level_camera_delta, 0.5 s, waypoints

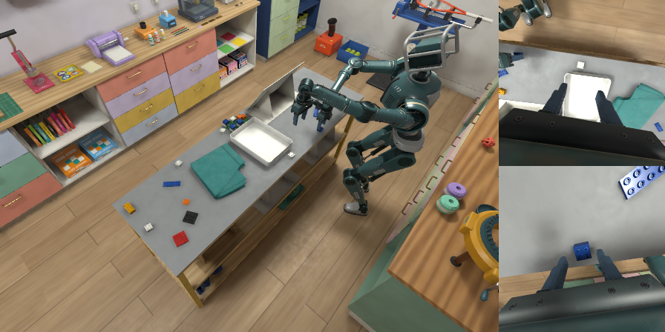R 475 1267 1297, 0 100 -1, 63 1 77, 54. L 266 999 1060, 1 100 1, -74 1 -67, 54. Base. Camera 2114, 1 80 60, 100 -1 0

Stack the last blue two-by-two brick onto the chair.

R499524503 L500500500 B500500500
